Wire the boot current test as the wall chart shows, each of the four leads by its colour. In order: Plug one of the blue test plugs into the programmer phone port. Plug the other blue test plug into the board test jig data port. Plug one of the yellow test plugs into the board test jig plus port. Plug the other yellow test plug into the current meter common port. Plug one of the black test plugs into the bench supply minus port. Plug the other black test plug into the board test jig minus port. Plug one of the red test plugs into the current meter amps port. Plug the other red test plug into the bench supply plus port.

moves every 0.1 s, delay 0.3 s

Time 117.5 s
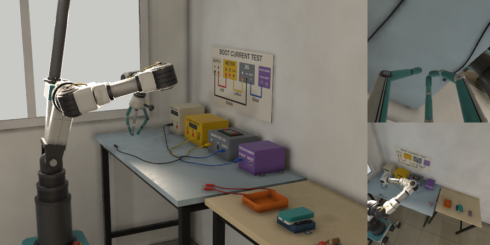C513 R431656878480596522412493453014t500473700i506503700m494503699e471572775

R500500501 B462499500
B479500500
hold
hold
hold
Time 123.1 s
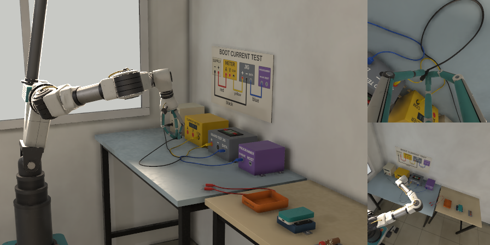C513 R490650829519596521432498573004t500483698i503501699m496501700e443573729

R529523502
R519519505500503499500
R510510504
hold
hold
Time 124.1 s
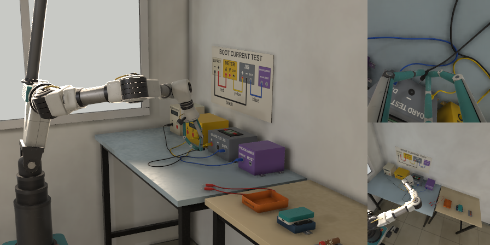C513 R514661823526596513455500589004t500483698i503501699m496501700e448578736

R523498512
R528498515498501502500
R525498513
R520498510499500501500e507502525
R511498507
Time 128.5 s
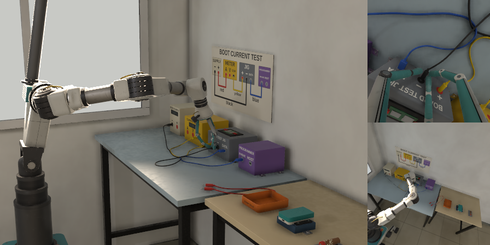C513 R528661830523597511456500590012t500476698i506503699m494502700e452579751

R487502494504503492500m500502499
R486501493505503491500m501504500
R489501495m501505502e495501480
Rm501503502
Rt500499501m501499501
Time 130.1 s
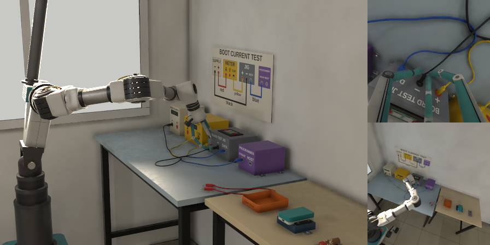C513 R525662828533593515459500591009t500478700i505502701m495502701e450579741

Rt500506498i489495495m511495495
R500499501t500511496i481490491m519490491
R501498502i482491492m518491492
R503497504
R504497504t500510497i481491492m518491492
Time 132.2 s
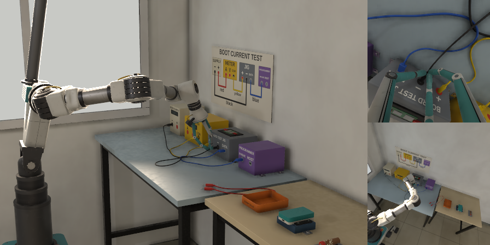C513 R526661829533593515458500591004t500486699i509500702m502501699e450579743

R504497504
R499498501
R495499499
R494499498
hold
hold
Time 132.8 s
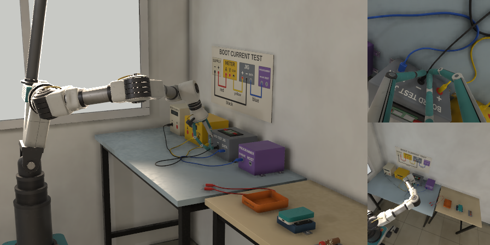C513 R527661829533593515458500591004t500486699i509500702m502500699e450579743

hold
hold
Rt500494499i499504498m495503499
Rt500496498
Rt500496498m496503500
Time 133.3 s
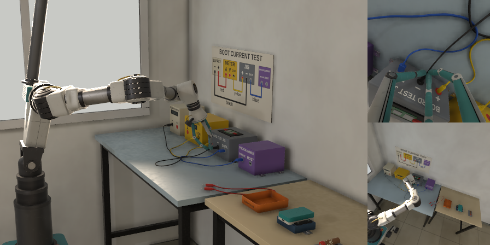C513 R526661828534593516458500591002t500486699i507500702m500500700e450579741

Rt500492500i499500498
Rt500491502i499499499
hold
Rt500498502i499500500
hold
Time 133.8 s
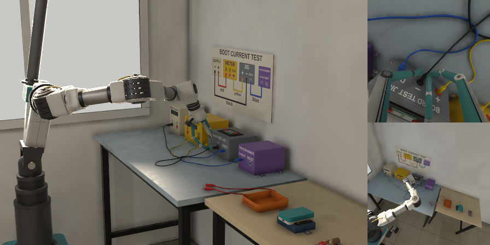C513 R525661828534593516458500591013t500476698i506503699m494503700e450579741

hold
hold
R497499501
R496500501
hold
R497500500
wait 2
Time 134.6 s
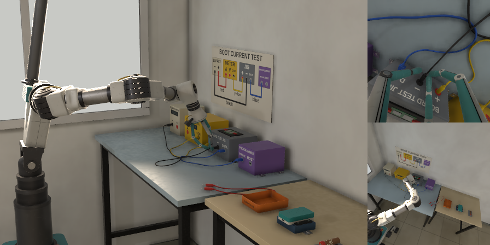C513 R525661828534593516458500591014t500473700i506504700m494504700e450579741

hold
Rt500505500i496498500m504498500
hold
Rt500505500
R499499500t500505500i494497499m506497499
Rt500505500i493497499m506497499
Rt500505500
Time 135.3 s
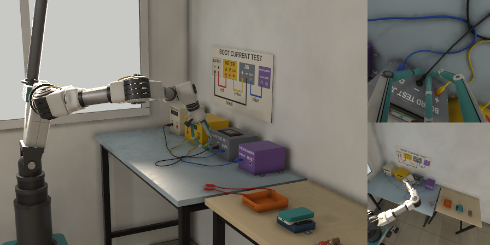C513 R525662828534593516458500591009t500478700i505502701m495502701e450579741

Rt500505500
Rt500501500
R501498501t500508497i486493494m514493494
R502497502t500513495i479490490m521490490
R504497503t500510496i482492492m517492492
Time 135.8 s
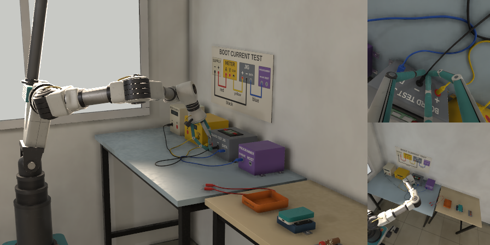C513 R525662828534593516458500591004t500484700i505501702m496501702e450579740

R505497504t500510497i481492492m518491492
R505497504t500512496i479490490m520490490
Rt500514496i476489489m522488489
Rt500516494i473488486m524487487
R503497503501500499500t500518494i470486485m527485486
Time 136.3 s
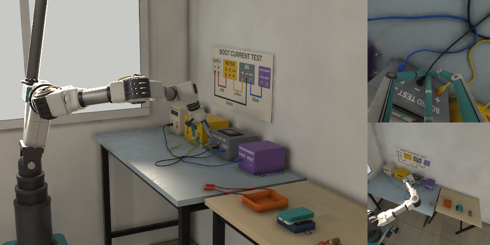C513 R525662828533593515458500591001t500486699i505500701m498500701e450579741

Rt500520493i468485483m529484484
hold
hold
R505497503t500519493
R506497503
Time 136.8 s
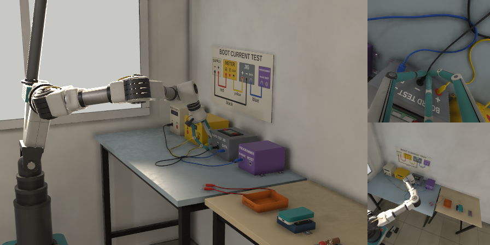C513 R526662828533593516458500591000t500487698i505499701m499501700e450580742

R507497504
R508497505
R508497505
hold
R507497505
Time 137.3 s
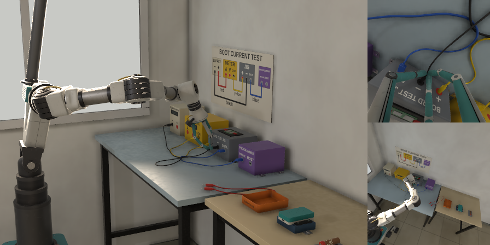C513 R527662829533593516458500591000t500487698i505499701m499501700e450580743

hold
hold
hold
R500498501e499497498
R495499499e497498492
R494499499
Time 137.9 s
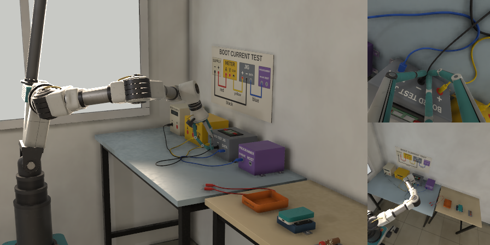C513 R527661829533593515458500591000t500487698i506499701m500501700e451580743

R495499499
hold
Rt500516495i472487486m525486487
Rt500517494i470487485m526485486
Rt500519493i468485483m529484484
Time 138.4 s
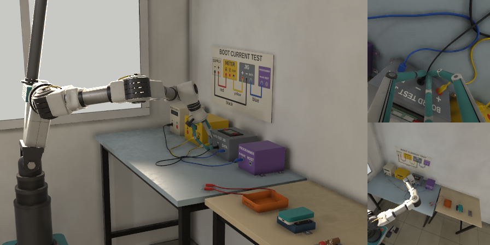C513 R526662828534593516458500591000t500487698i505499701m499500700e450579741

Rt500493500i498502498m500501498
Rt500495499i501504499m496503499
Rt500496498
Rt500493499i500502499
Rt500491502
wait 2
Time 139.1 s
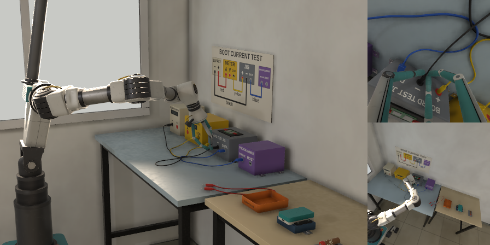C513 R526662828534593516458500591008t500482697i506503700m494503700e450579741

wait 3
R496492499
R493485497500501500500
R489476492500505500500
R486471486500510500500
R486473478500520501500
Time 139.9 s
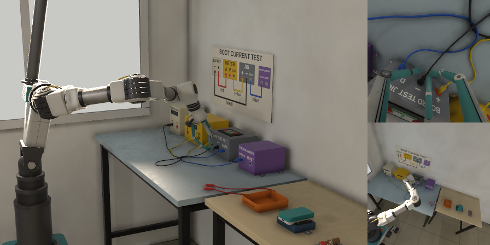C513 R526661828534593516458500591014t500473699i506503699m494503700e449578740

R487478471500529501500e493486490
R488485465500537501500
R489489462500541501500
R489491459500544501500
R490492458501545501500
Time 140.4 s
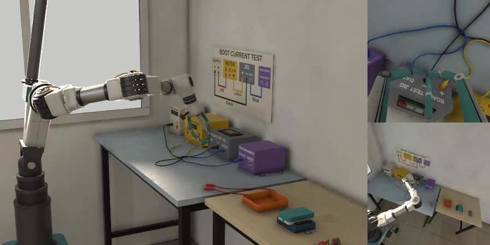C513 R521652820536593509479499598014t500473699i506503699m494503700e446573735

R491492458501545501500e497494496
R491492459501545501500e498494497
R491492459501545501500e497495497
R491493459501545501500e497496497
R492492458501545501500
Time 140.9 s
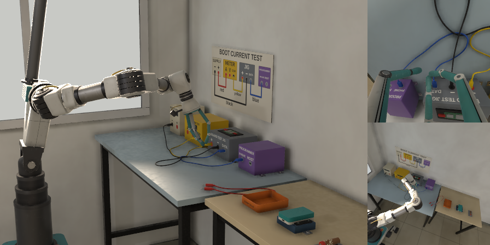C513 R518649803534593489536498593014t500473699i506503699m494503700e445571732

R492491457501545500500
R492492457500545500500
R492493457500545500500e498501495
R492495457500545500500e496500493
R492497457501545500500e496500492
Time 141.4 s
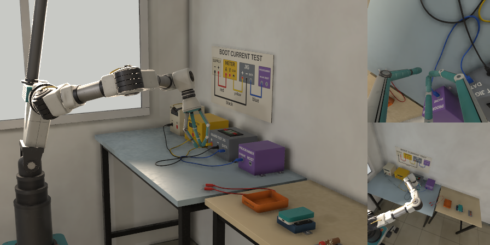C513 R514647786522594474583497556014t500473699i506503699m494503700e443570730

R492501456501545499500
R493504456501545499500
R492506455500545499500
R493507455500545499500
R492507454500545499500e494509485
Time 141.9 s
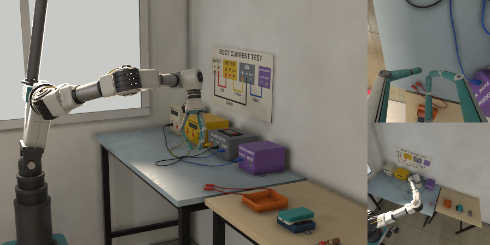C513 R510646770505595468600496505014t500473699i506503699m494503700e442569727

R492507454500545499500e494509485
R491507454500545499500e493508484
R492507454500545498500e492509483
R492508454500545498500e491510481
R491508453500544498500e490511480
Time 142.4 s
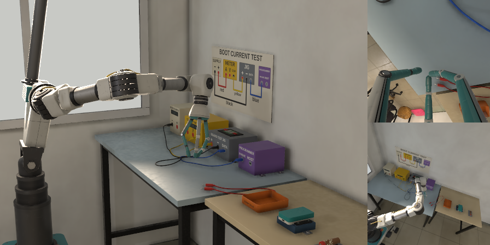C513 R506649751486595472581495442014t500473699i506503699m494503700e439573720

R491507453500544499500e490511481
R490507453499544499500e490512481
R490507455499543499500e489510482
R490507458499541499500
R492505465499534499500
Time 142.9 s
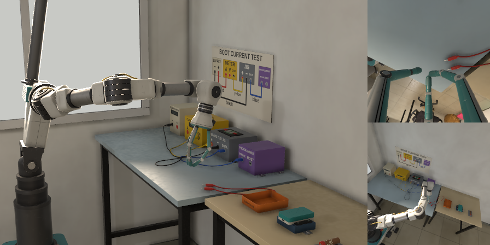C513 R503653733474595485534494406014t500473699i506503699m494503700e434577711

R494503474499525499500
R496501485499515499500
R497500493
hold
hold
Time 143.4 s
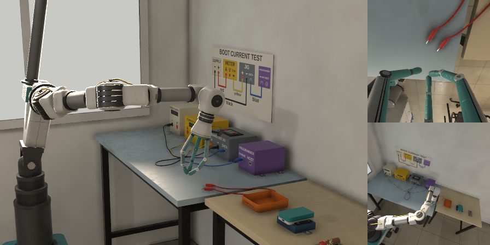C513 R500656720470595497487493401014t500473699i506503699m494503700e429580705

hold
B501500500
B509500500
B524499500
B540499500
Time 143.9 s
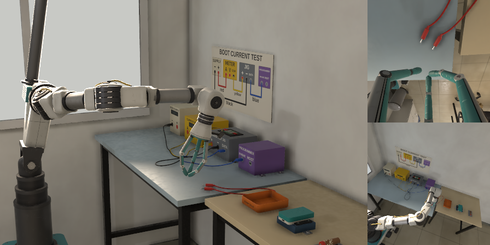C513 R500656718471596498483493402014t500473699i506503699m494503700e429580704

B548499500
B547499500
B538499501
R496497500500500500500 B523499501
hold
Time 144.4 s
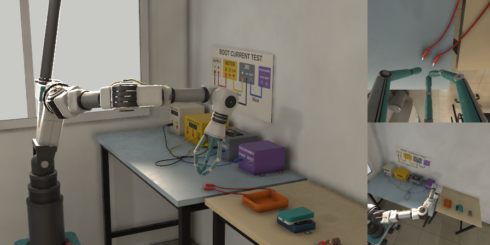C513 R518656725471596498483493402014t500473699i506503699m494503700e446580711

hold
hold
hold
hold
hold
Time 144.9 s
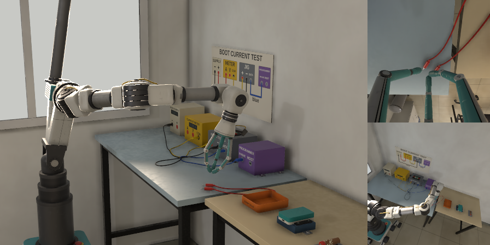C513 R522656727471596498483493402014t500473699i506503699m494503700e452580713

hold
hold
R498511499
R497524498
R496535497
R497538498500500499500
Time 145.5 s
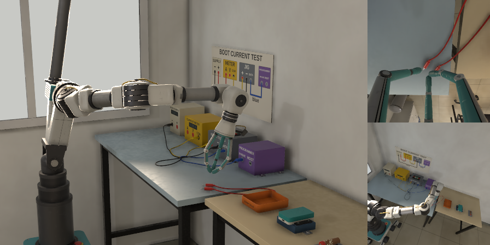C513 R523656727470596498483493402014t500473699i506503699m494503700e452580713

R497531499
R498522500
R498511500
hold
R498501500t500500501
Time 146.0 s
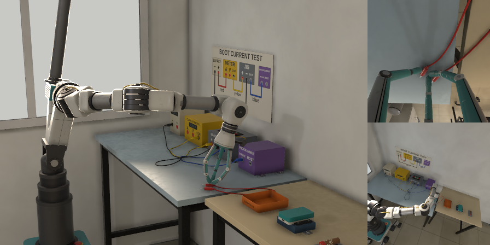C513 R522669726471596498483493402014t500473699i506503699m494503700e452585712

hold
Rt500499502
Rt500498502
Rt500502500i498499500m503499500
Rt500506500i496498500m504498500
hold
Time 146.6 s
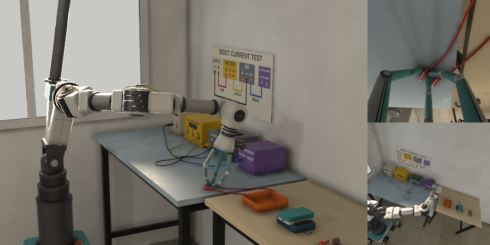C513 R522670726471596499483493402013t500474700i506503699m494503700e452585712

hold
Rt500505500
Rt500506500
Rt500502499m504498498
Rt500509497i486493494m515492494
Rt500518493i476486487m525486487
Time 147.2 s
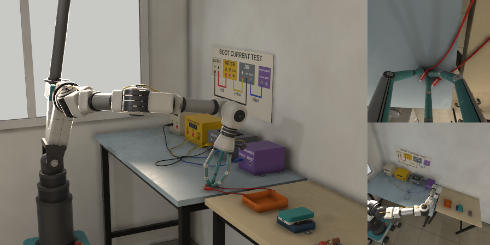C513 R522670727471596499483494402008t500480700i505502700m495502701e452585712

Rt500524491i470483483m532483482
Rt500522492
hold
R498497500m530484483
R498492500
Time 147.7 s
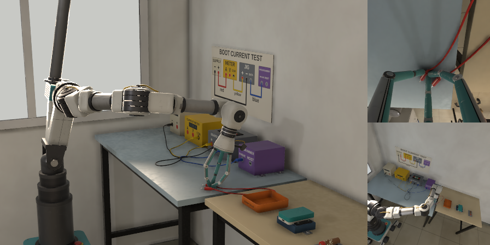C513 R522671726471596498483493402004t500483698i503501699m496501700e452585712

R498481500e502493503
R498469503500499500500t500517495i474486487m526486486
R495461513500493500500t500514496i479488490m522489489
R491460525500486500500
R486467541500475500500
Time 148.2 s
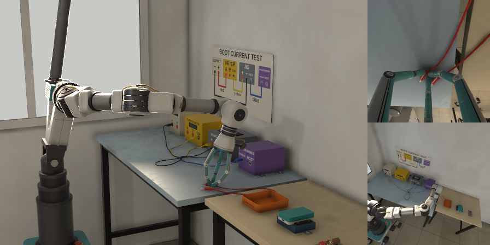C513 R522668726471596498483493402004t500483698i503501699m496501700e452585712

R481475555500466501500e503488508
R479482565501459501500e506488511
R477486570501456501500e510487515
R476487572501455501500e511488517
R475488573501455501500e513488520
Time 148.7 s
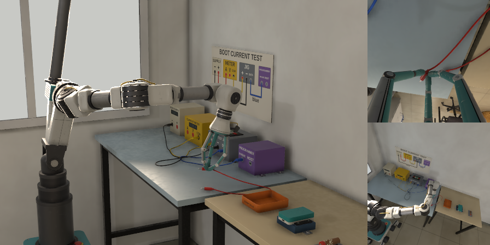C513 R518655741473596489516493401004t500483698i504502700m496501700e451579713

R474488573501455501500e515488523
R475488573501455501500t500515495i477487488m524488488e515487525
R474488572501454501500t500514496i478488489m522488489e517485530
R474489572501454501500t500516495i476486488m525487487e516483532
R474489571501454502500t500519494i473485486m528485485
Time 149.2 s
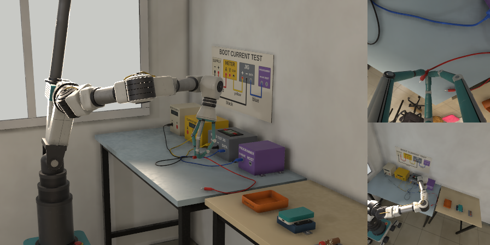C513 R510651768483596476569494428004t500483698i504502700m496501700e456573720

R474488571501455502500t500521493i470483484m530484483
R474488570501455502500
R474490570501455501500e515488539
R475493570500454501500e515490541
R475496570500454501500e513489542
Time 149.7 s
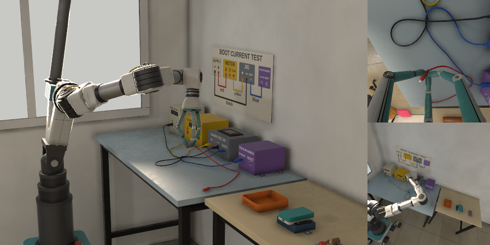C513 R502647795499596471598496482003t500483698i503501699m496501700e463567734

R475500570500454501500
R475503569500454501500
R475505569500455501500
R475505569500454501500e510500543
R475505569500454501500t500517494i475486486m527486486
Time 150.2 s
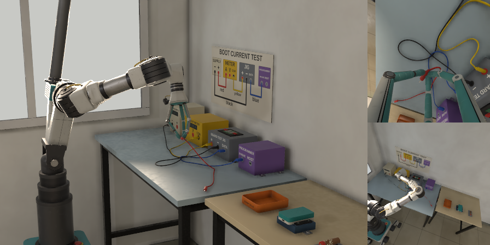C513 R494646822515596475591497542003t500483698i503501699m496501700e468562751

R475505569500454501500t500515495i478487488m524488488
R475505568500454501500
R476506568500454501500t500514496i479488489m522489489e505507541
R476505568500455500500e504508540
R477505568500455500500e502507541
